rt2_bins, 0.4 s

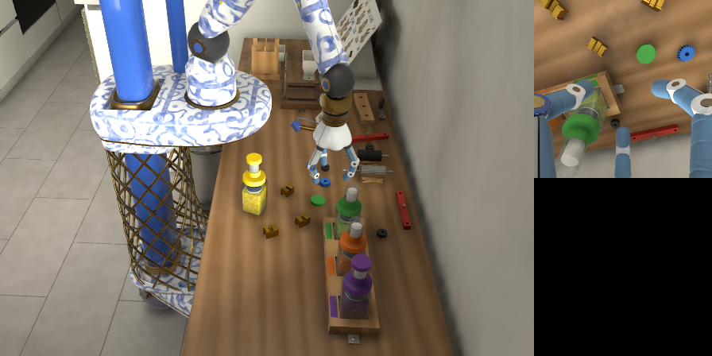R 393 -274 150, 0 -1 -100, 72 70 -1, 71, tips 0 -43 146, 38 22 147, -38 22 147. Base. Camera 303 -1280 943, -5 77 -63, 100 7 1

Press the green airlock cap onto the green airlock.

0 119 163 67 129 128 133 127 128 128 128 128 128 128 128 128 128 128 128 128
